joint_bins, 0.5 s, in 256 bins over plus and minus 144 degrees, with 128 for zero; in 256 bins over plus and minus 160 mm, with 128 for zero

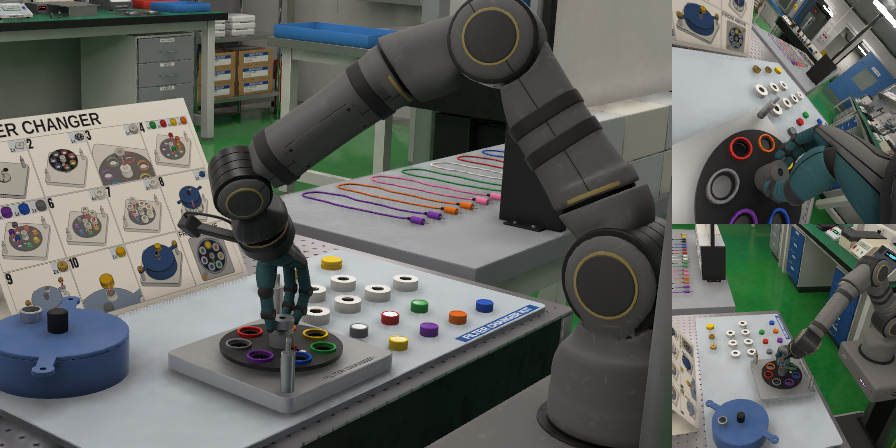R joints -1 30 22 101 -50 71 130, 478 31 78, 1 0 -100, 11 -99 0, 27, tips 13 20 105, 20 60 105, 5 59 105. Torso joints 501. Base. Camera -357 995 537, 60 -76 -26, -78 -63 4

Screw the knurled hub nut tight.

139 115 128 146 116 88 92 112 128 126 128 128 129 128 128 130 128 128 128 128 128
